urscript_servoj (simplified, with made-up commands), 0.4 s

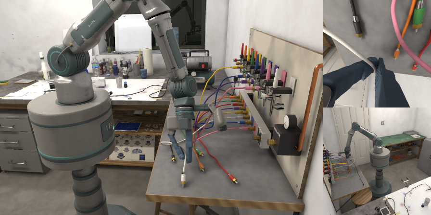R joints 13 46 114 103 -31 -27, 520 -243 894, 6 -52 -85, 99 -6 11, 2. Torso joints 266. Base. Camera 543 -916 1363, -14 91 -38, 99 13 -4
servoj([0.2347, 0.8033, 1.9897, 1.8023, -0.5329, -0.4723])
rq_move(250)
set_torso([0.266])
set_base([0.000, 0.000, 0.0000])

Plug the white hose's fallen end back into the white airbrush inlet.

servoj([0.2098, 0.8462, 1.9856, 1.7592, -0.5315, -0.3993])
rq_move(199)
